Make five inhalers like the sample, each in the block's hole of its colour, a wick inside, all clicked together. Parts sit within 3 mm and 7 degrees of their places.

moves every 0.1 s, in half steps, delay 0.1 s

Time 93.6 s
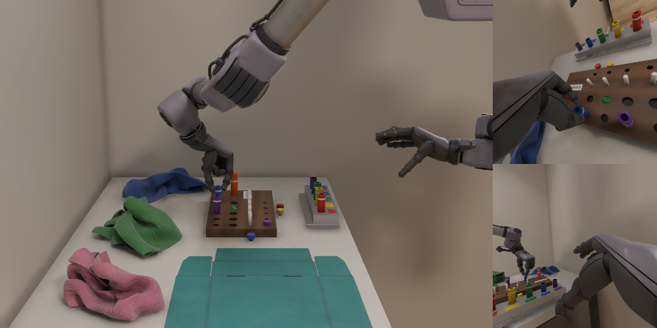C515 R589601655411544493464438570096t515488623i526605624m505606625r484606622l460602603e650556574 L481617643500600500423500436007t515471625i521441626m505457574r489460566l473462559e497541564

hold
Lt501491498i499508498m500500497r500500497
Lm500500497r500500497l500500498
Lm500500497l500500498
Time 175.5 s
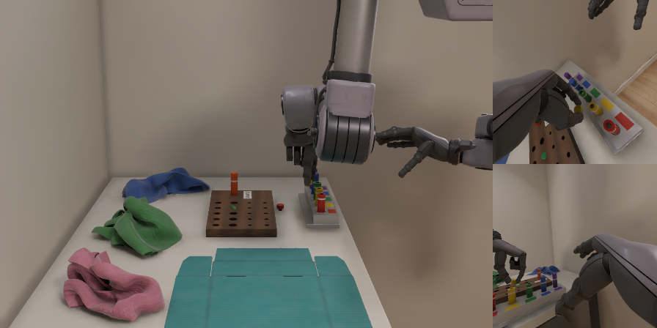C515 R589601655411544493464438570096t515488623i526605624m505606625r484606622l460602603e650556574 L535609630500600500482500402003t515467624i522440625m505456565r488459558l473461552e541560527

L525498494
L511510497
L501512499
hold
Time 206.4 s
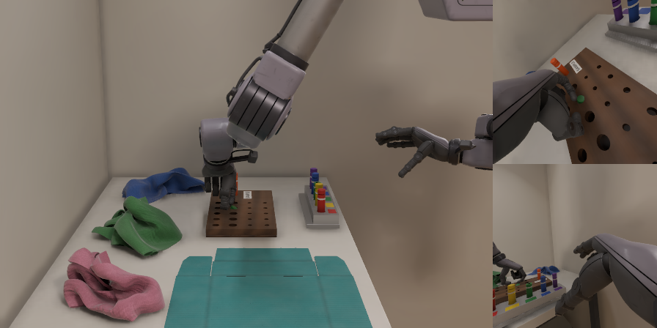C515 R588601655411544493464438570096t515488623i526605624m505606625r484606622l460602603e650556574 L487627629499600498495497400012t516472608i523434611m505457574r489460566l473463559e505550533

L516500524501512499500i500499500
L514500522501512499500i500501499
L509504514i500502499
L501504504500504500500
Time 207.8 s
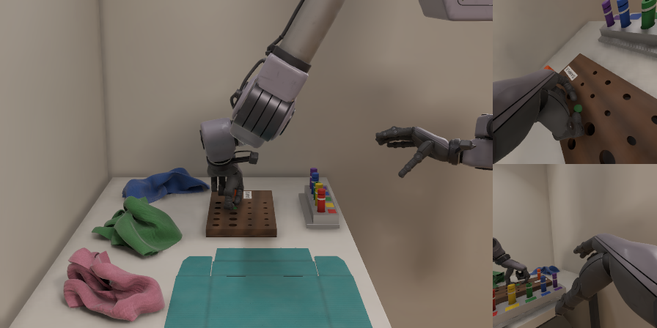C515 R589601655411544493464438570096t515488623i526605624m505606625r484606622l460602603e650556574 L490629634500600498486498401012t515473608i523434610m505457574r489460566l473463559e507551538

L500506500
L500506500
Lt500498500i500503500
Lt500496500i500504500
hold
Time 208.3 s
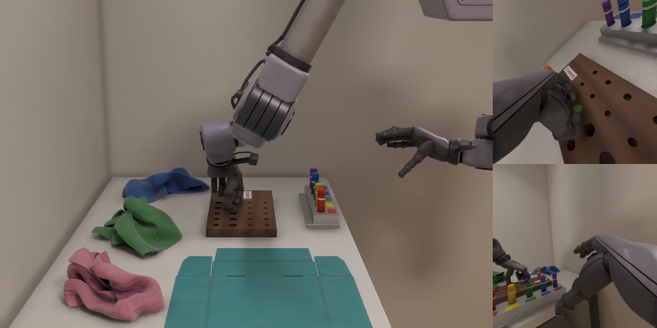C515 R589601655411544493464438570096t515488623i526605624m505606625r484606622l460602603e650556574 L490629634500600499486499401012t516472608i523435609m505457574r489460566l473463559e508551539

Li500504501
Lt500502500i500504501
Li500504501
Li500504500
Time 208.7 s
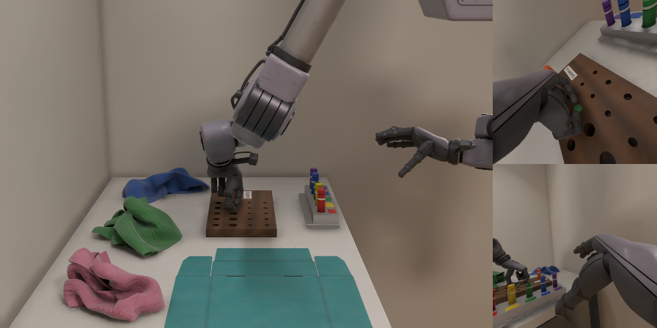C515 R588601655411544493464438569096t515488623i526605624m505606625r484606622l460602603e650556574 L490629634500600499486499401006t516470608i522441609m505457574r489460566l473463559e508551539

Li500504500
Li500504501
Li500504501
L501506496t500497500i500500499r500500499
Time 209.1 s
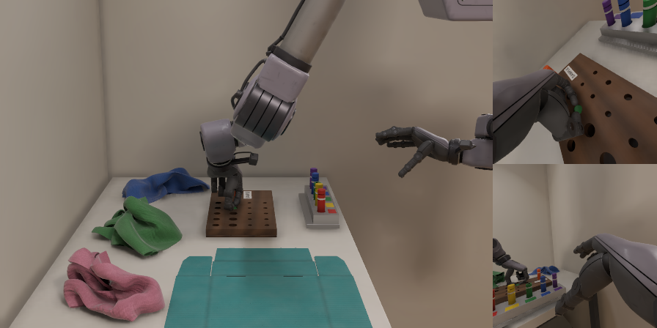C515 R589600655411544493464438569096t515488623i526605624m505606625r484606622l460602603e650556574 L490629634500600499486499401006t516472608i522445609m505457574r489460566l473463559e508551539

Lt501493499i500502498m500500497r500500497l500499498
Lt501493498l500500497
Li500505498m500500497r500500497
Lm500500497r500500497l500500498
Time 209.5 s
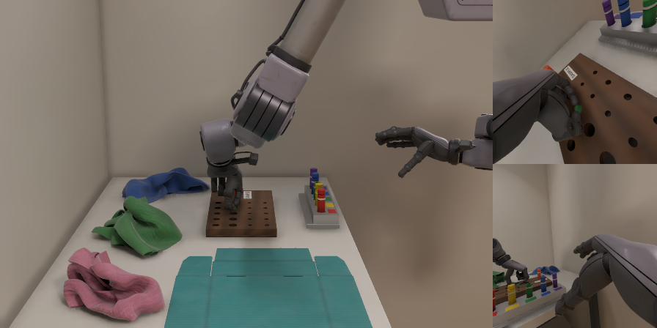C515 R588601655411544493464438570096t515488623i526605624m505606625r484606622l460602603e650556574 L490629634500600499486499401005t516471608i522444609m505457572r489460564l473462558e508551539

Lm500500497r500500497l500500498
hold
L500506497m500500497r500499497l500500498
hold
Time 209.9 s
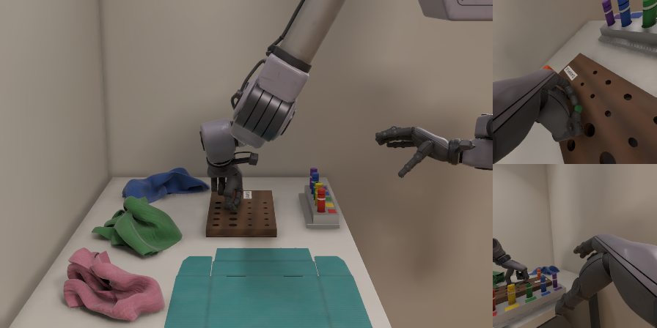C515 R588601655411544493464438570096t515488623i526605624m505606625r484606622l460602603e650556574 L490629634500600499486499401005t516471608i522445609m505457568r489460560l473463555e508551539

L501504499m500500497r500499497l500499498
L500504500
L500502500m500499498r500499498l500499498
hold
hold
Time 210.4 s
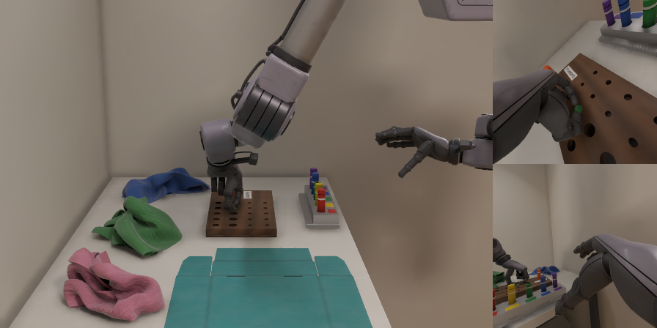C515 R589601655411544493464438570096t515488623i526605624m505606625r484606622l460602603e650556574 L490629634500600499486498401006t516471608i522445609m505456564r488458556l473461552e508551539

L500500500m500499499r500499500l500499499
hold
hold
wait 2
L500498500
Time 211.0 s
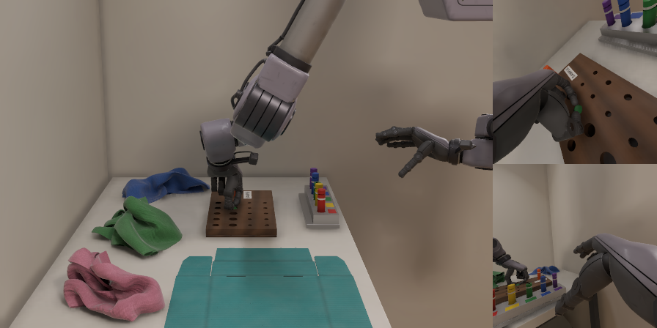C515 R589601655411544493464438570096t515488623i526605624m505606625r484606622l460602603e650556574 L490629634500600498486498401006t515471608i522445609m505455563r488457556l472460551e507551539

hold
L499498501
L499498501
L500496500
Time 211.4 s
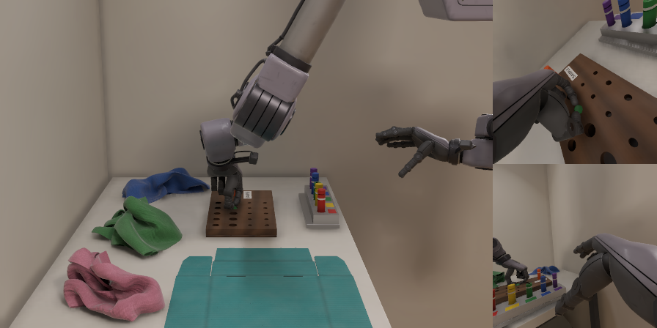C515 R589601655411544493464438570096t515488623i526605624m505606625r484606622l460602603e650556574 L490629634500600498486498401006t515471608i522445609m505455563r488457556l472460551e507551539

L500496500
L501494501t500495499i500502500l500500501
L500494503t500496500i500502500
L499494499t499501502i500497503m500501503r500501502l500500502
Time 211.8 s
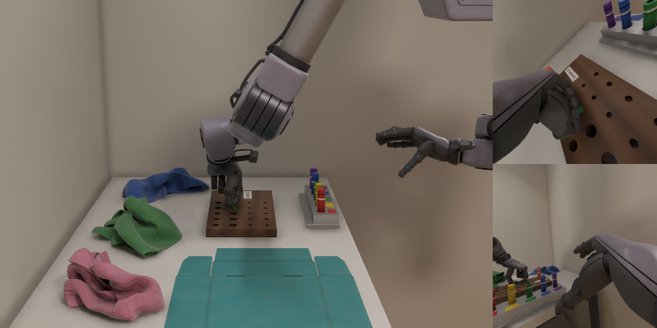C515 R589600655411544493464438570096t515488623i526605624m505606625r484606622l460602603e650556574 L490628635500600499486499401000t516465607i521450607m505455563r488457556l472460551e507551539

L499496499t499499502i500500502m500502511r500503510l501502508
Lt500496501
Lt500495500
L500496500t500501500i501494500
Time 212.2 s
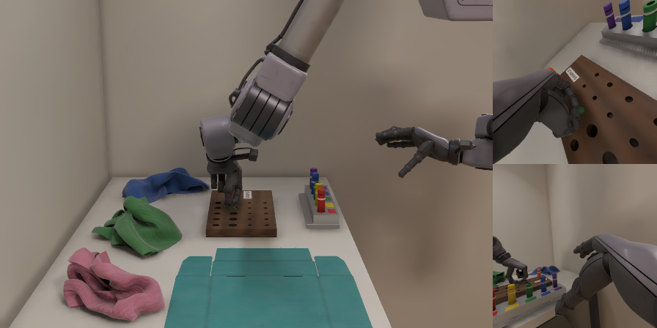C515 R589601655411544493464438570096t515488623i526605624m505606625r484606622l460602603e650556574 L490627634500600499486498401000t516462608i521450609m505457573r489460565l473463559e507551538

L500482500t500505500i501491500
L500472500500502500500t500509500i501489500
L499476499501510499500t500510500i501489500
L497486497503518497500t500511500i501489500
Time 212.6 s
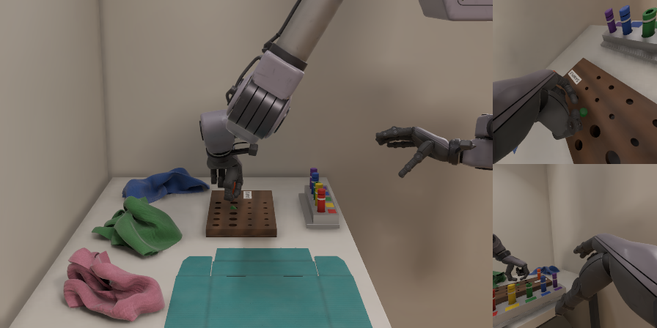C515 R589601655411544493464438570096t515488623i526605624m505606625r484606622l460602603e650556574 L490623634500600499484499401005t516468608i522439609m505457574r489460566l473462559e505550537

L494490497503522497500t500511501i501489500
L493492496503524497500t500511500i501489500
L493492496503524497500t500511504i501489505
L494494494503522497500t500511509i501490509
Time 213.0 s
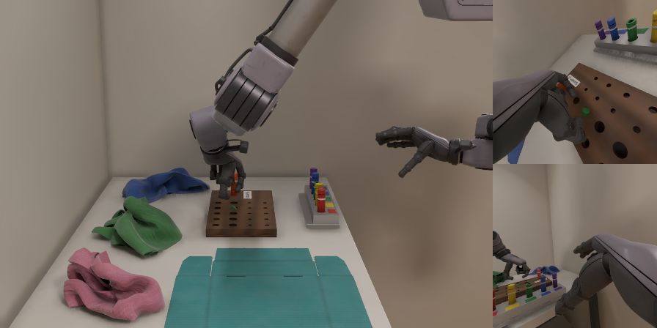C515 R589601655411544493464438570096t515488623i526605624m505606625r484606622l460602603e650556574 L489621634501600501469501405026t515482609i523425610m505457574r489460566l473462559e500546537

L494494494503522497500t500511512i501491511
L493496493504524499500t500510511i501490511
L491498494504524499500
L491500494503522497500
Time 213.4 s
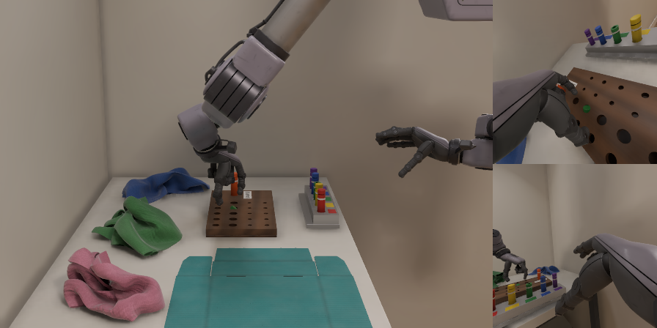C515 R588601655411544493464438570096t515488623i526605624m505606625r484606622l460602603e650556574 L488620632502600503454504411048t515496623i524410625m505457574r489460566l473462559e495543539

L491500494503522497500t500501500
L490500493503522497500t500501500
L491500494503522497500
L493502493503522497500
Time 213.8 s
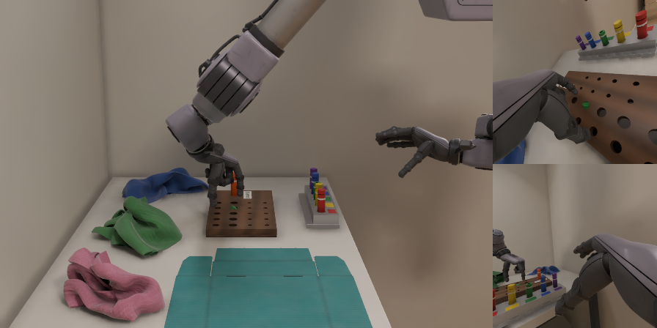C515 R589601655411544493464438570096t515488623i526605624m505606625r484606622l460602603e650556574 L486620631505600505441507420050t515498624i525409626m505457574r489460566l473462559e492541541

L494502494501522499500
L493504493501522499500
L493504496503522497500
L491506494503522497500
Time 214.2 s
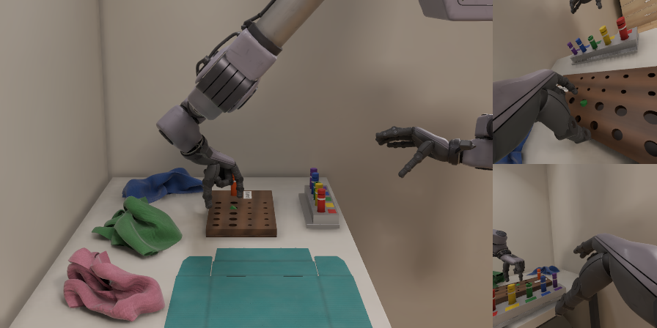C515 R589601655411544493464438570096t515488623i526605624m505606625r484606622l460602603e650556574 L485621630507600506429509430050t515498624i525409626m505457574r489460566l473462559e491540546

L493506496503524497500
L496506496501524499500
L497504497501522499500
L497504497501520499500
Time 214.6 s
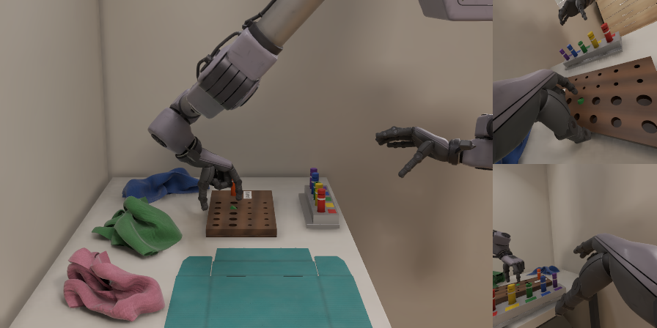C515 R589601655411544493464438570096t515488623i526605624m505606625r484606622l460602603e650556574 L484622629509599506418511443050t515498624i525409626m505457574r489460566l473462559e492540552

L497504497
hold
hold
L500500500500500500500
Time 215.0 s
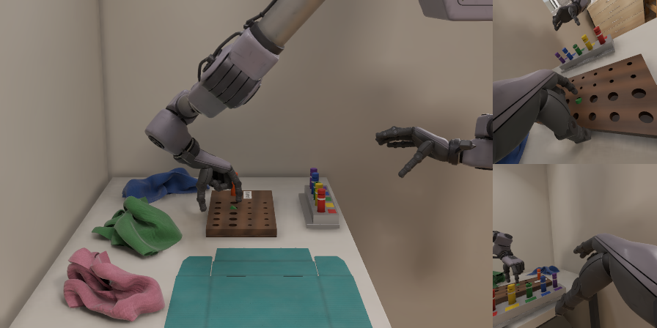C515 R589601655411544493464438570096t515488623i526605624m505606625r484606622l460602603e650556574 L483623629511599506415512449050t515498624i525409626m505457574r489460566l473462559e493540556

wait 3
L497504503
L494508503
L496512504
L496512501
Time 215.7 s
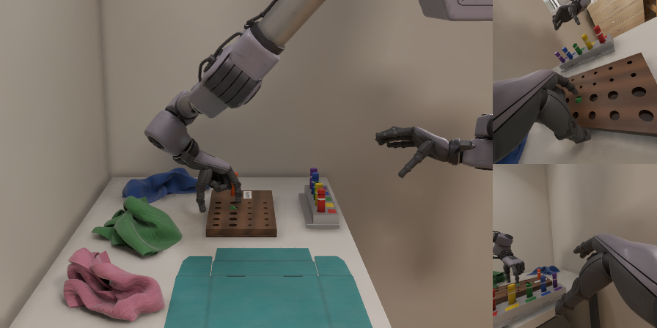C515 R589601655411544493464438570096t515488623i526605624m505606625r484606622l460602603e650556574 L483623629511599506415512449050t515498624i525409626m505457574r489460566l473462559e493540558

L497510500
L494506500
L494504500
L494502500
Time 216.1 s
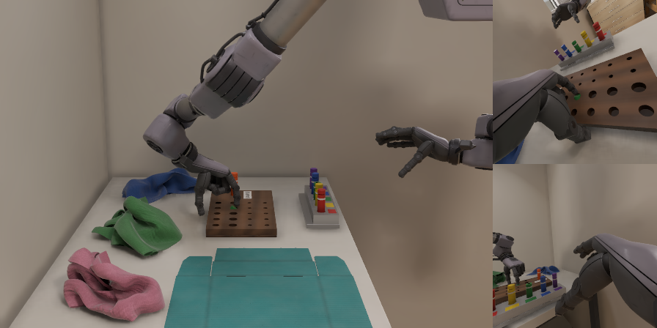C515 R589601655411544493464438570096t515488623i526605624m505606625r484606622l460602603e650556574 L482625629511599506415512449050t515498624i525409626m505457574r489460566l473462559e494540561

L494500500
L494500500
L494500500
L496500499
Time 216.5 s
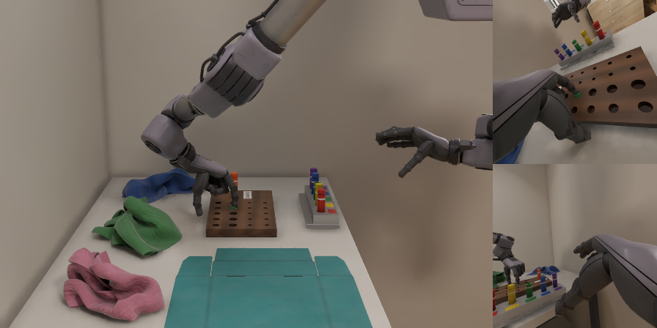C515 R589601655411544493464438570096t515488623i526605624m505606625r484606622l460602603e650556574 L481626629511599506415512449051t515498624i525409626m505457574r489460566l473462559e494540562

L496500499
L494500500
L494500500i500502500
L494500500
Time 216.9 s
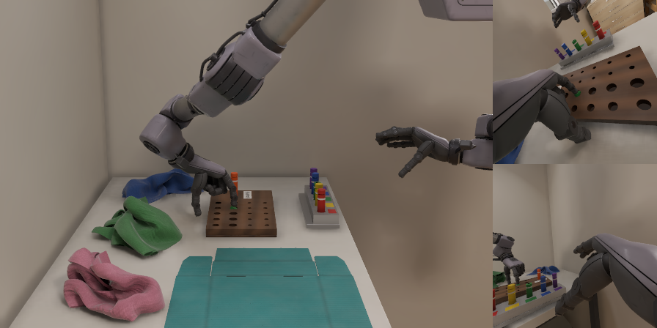C515 R589601655411544493464438570096t515488623i526605624m505606625r484606622l460602603e650556574 L480626629511599506415512449051t515498624i525407626m505457574r489460566l473462559e494539563

Li500503500
Li500504500
L497500500i500505500
hold
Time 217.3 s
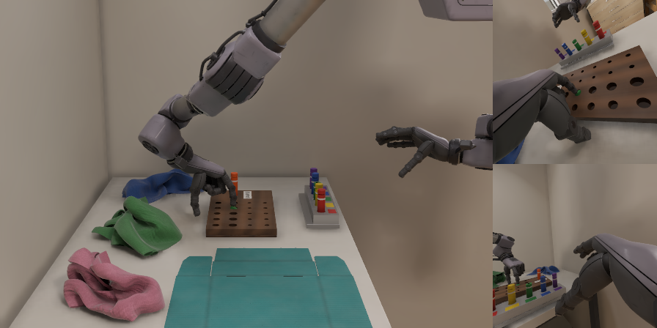C515 R589601655411544493464438570096t515488623i526605624m505606625r484606622l460602603e650556574 L479626629511599506415513449051t515498624i525407625m505457574r489460566l473462559e494539563

Li500505500
hold
L499502499
hold
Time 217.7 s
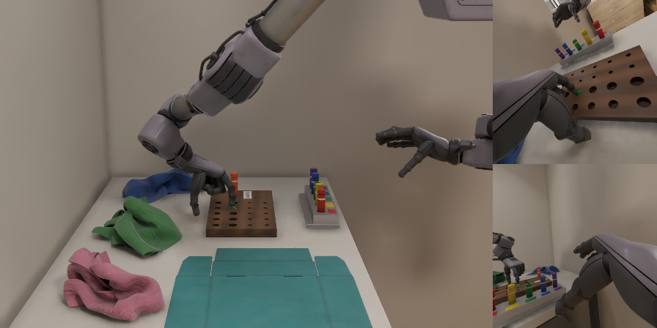C515 R589601655411544493464438570096t515488623i526605624m505606625r484606622l460602603e650556574 L479625629511599506415513449050t515498624i524409625m505457574r489460566l473462559e494539563

L499504499i500503501
L499504499
L497504497
hold
hold
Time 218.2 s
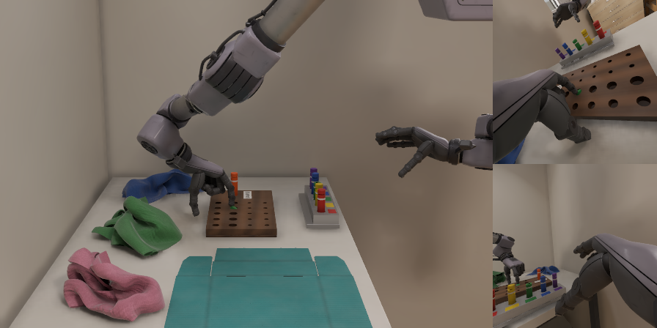C515 R589601655411544493464438570096t515488623i526605624m505606625r484606622l460602603e650556574 L479626629511599507415513449051t515498624i525408626m505457574r489460566l473462559e494539564

L499504499i500505501
hold
hold
L499504499i500506500
hold
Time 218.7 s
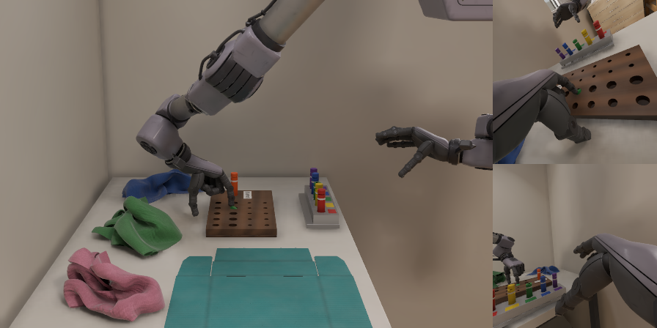C515 R589601655411544493464438570096t515488623i526605624m505606625r484606622l460602603e650556574 L478626629511599507415513449051t515498624i525408626m505457574r489460566l473462559e494538565

Li499507500
L499502499
L501498499
L501496499i499507501
